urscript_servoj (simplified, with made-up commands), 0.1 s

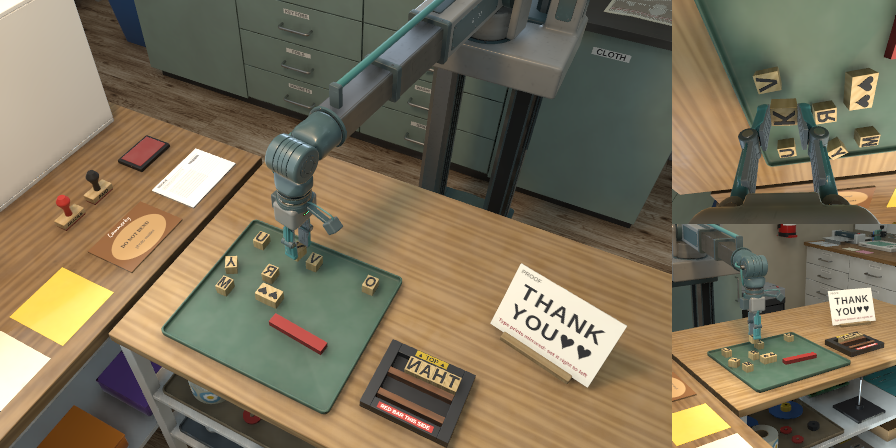R joints 9 88 156 152 0 -88 -89, 810 -115 70, 0 0 -100, 99 -16 0, 29. Torso joints 696. Camera 1484 329 997, -60 -32 -73, -47 88 0
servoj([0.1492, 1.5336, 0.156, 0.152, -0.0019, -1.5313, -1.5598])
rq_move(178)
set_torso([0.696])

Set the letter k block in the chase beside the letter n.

servoj([0.0787, 1.5484, 0.164, 0.160, -0.0027, -1.5474, -1.0271])
rq_move(198)
